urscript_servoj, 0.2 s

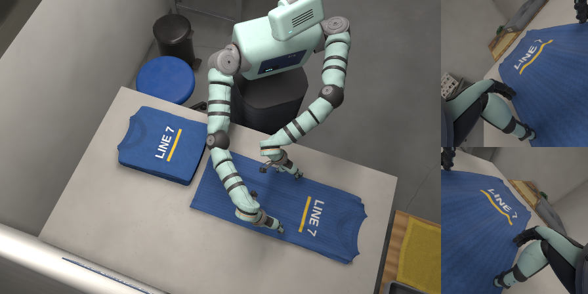R joints 71 36 -26 44 99 -83 -22, 697 -234 48, 0 0 -100, 61 79 0, 70, tips 13 -2 104, 18 81 105, 4 80 105. L joints 113 0 -101 60 120 -112 171, 520 -95 48, 0 0 -100, -61 -79 0, 70, tips 13 2 105, 18 -81 105, 3 -81 105. Torso joints 187. Base. Camera 933 -482 1546, -38 10 -92, 29 96 -2
servoj([1.2421, 0.6359, -0.4568, 0.7751, 1.7316, -1.4515, -0.3875]) # right
rq_move(33) # right
set_thumb([0.013, -0.002, 0.104]) # right
set_index([0.018, 0.081, 0.105]) # right
set_middle([0.004, 0.080, 0.105]) # right
servoj([1.9673, 0.0022, -1.7689, 1.0385, 2.0945, -1.9551, 2.9832]) # left
rq_move(33) # left
set_thumb([0.013, 0.002, 0.105]) # left
set_index([0.018, -0.081, 0.105]) # left
set_middle([0.003, -0.081, 0.105]) # left
set_torso([0.187])
set_base([0.000, 0.000, 0.0000])

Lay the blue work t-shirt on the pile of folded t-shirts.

servoj([1.2400, 0.6259, -0.4550, 0.7511, 1.7244, -1.4353, -0.4135]) # right
rq_move(32) # right
set_middle([0.004, 0.081, 0.105]) # right
servoj([1.9515, -0.0109, -1.7746, 1.0230, 2.0757, -1.9422, 2.9785]) # left
set_base([0.000, 0.000, 0.0003])
